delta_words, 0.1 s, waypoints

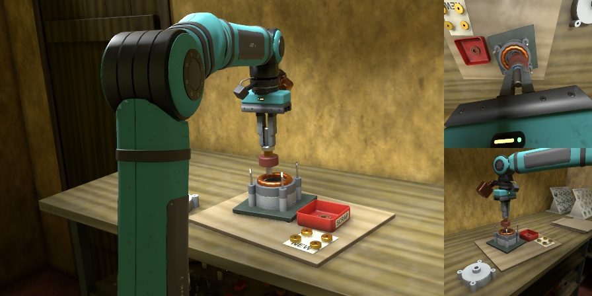R 87 326 1238, 0 100 0, -85 0 52, 13. Camera 509, -2 26 96, 100 7 0

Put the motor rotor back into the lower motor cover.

R right 12 down 15 near 2 tipaway 0 close 13
